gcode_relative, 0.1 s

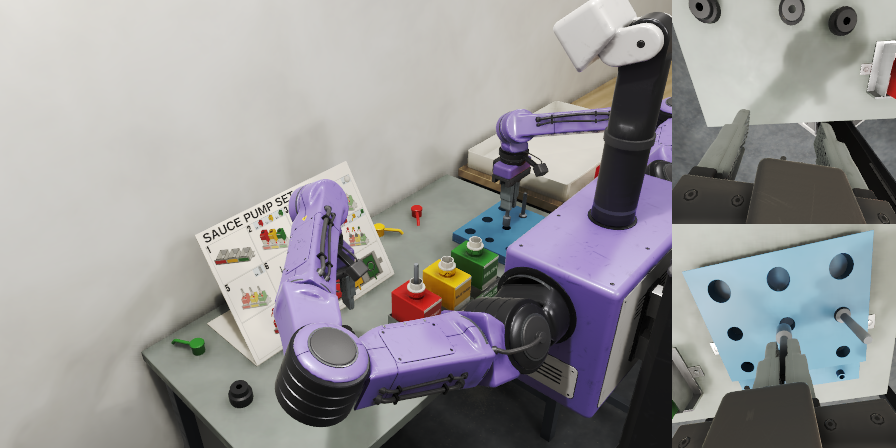R 447 -384 98, 0 0 -100, -2 -100 0, 9. L 387 290 219, 0 0 -100, -26 -97 0, 68. Base. Camera -245 817 925, 63 -56 -54, -69 -72 -7

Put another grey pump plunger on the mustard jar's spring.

T1 G91 G1 X-3.3 Y17.4 Z13.1 A0.0 B0.0 C0.0 S6.0
